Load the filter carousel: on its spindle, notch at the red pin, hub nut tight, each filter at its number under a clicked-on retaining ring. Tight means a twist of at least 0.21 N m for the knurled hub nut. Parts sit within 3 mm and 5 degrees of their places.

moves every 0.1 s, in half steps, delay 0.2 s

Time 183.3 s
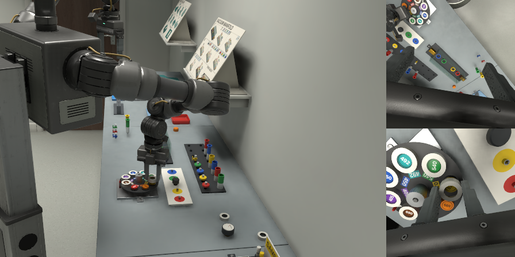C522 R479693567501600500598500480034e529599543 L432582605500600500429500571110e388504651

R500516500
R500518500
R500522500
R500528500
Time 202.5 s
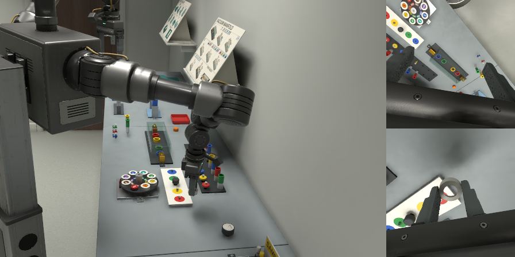C522 R514685540501600500480501402034e538584491 L432582605500600500429500571110e388504651

R391500536e496524624
R391500536e483532637
R393502540e471530650
R395504541
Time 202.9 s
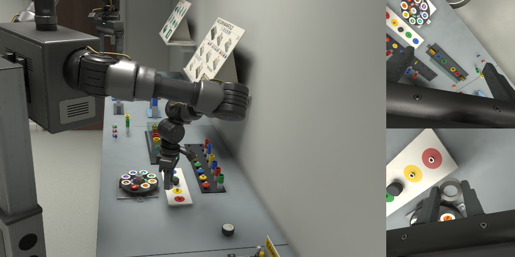C522 R492685547501600501480501402034e538589512 L432582605500600500429500571110e388504651

R395510534e437524662
R401516523e425522648
R425524514e435526604
R454528508e460530550
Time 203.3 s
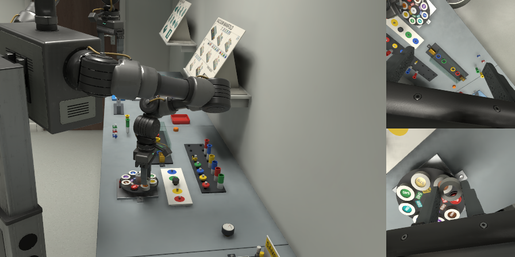C522 R471686555501600500480500402034e529595544 L432582605500600500429500571110e388504651

R482522504
hold
hold
hold
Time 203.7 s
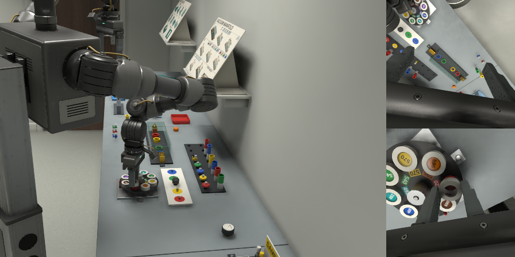C522 R462691556500600500480500402034e519600559 L432582605500600500429500571110e388504651

hold
hold
R500512500
R501522498
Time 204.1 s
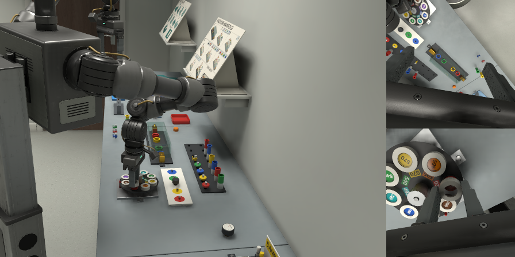C522 R462691557500600500480500402034e520600558 L432582605500600500429500571110e388504651

R501524498
R500516500500500500510
R500508500500500500506
hold
